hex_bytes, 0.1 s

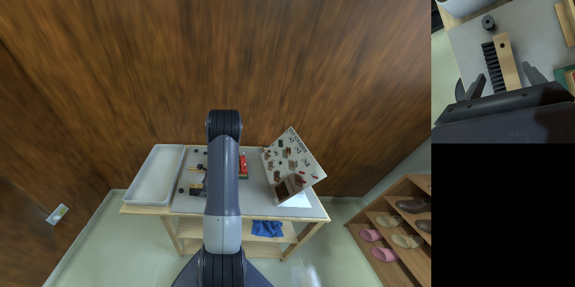R -76 717 500, -45 89 4, 9 0 100, 84. Base. Camera 1566, 0 61 79, 100 0 0

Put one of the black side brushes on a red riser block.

8008008008008008003C0800800800
